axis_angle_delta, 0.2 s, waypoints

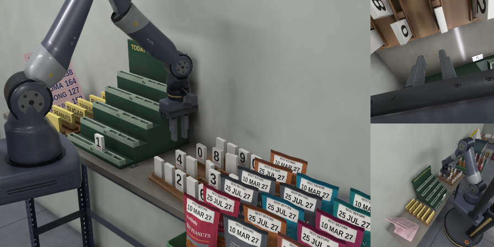R 485 -22 104, 0 1 -100, -98 -18 0, 27. Base. Camera -165 -1448 762, 40 84 -37, 90 -43 -2

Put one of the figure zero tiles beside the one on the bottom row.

position: 3.9 -3.0 -0.3; rotation: -0.26 -0.03 0.96 1.2
base: 0.0 0.1 0.0
